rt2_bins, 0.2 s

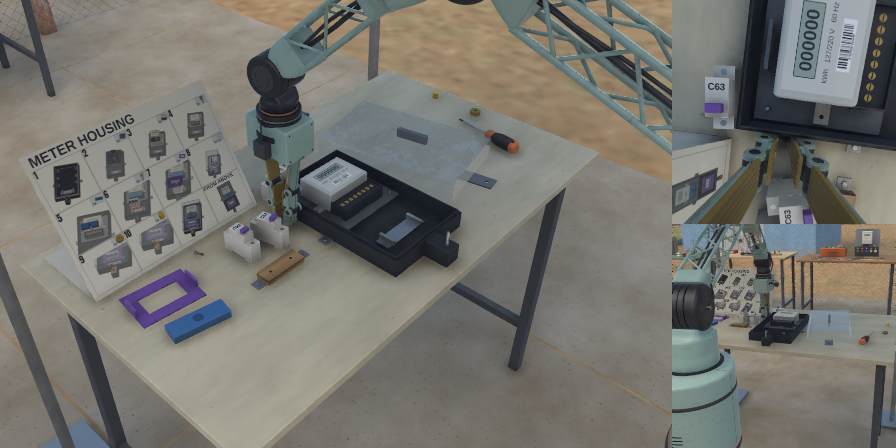R 984 128 24, 0 0 -100, -100 0 0, 19. Camera 82 963 966, 52 -58 -62, -74 -67 0

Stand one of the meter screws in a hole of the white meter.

0 128 128 146 128 128 128 255
